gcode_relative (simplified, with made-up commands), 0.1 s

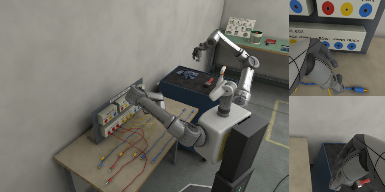R 595 -354 462, 5 16 -98, 96 -29 0, 9, tips 17 32 122, 18 69 124, 6 47 80, -10 43 72. L 658 58 86, 37 -45 -81, -77 -64 1, 9, tips 17 -33 122, 18 -70 123, 6 -47 80, -11 -44 71. Base. Camera -469 951 1171, 67 -50 -54, -59 -80 1

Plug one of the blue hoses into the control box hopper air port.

T1 G91 G1 X0.0 Y0.0 Z0.0 A0.0 B0.0 C0.0 S9.2
T2 G91 G1 X-0.1 Y-5.9 Z-8.5 A0.4 B0.0 C-4.3 S9.0
